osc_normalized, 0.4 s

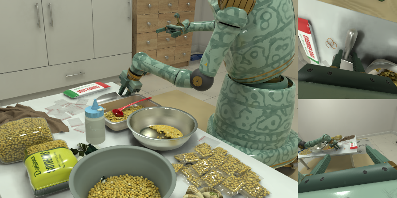R 470 -428 243, 59 80 -7, 81 -59 2, 110. L 634 77 24, 43 -13 -89, -66 64 -41, 30. Camera 393 1298 559, 9 -91 -40, -99 -11 3

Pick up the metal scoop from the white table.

[0.000, -0.002, -0.001, 0.000, 0.000, 0.000, -1.00, 0.000, 0.002, -0.011, 0.000, 0.000, 0.000, 0.46]
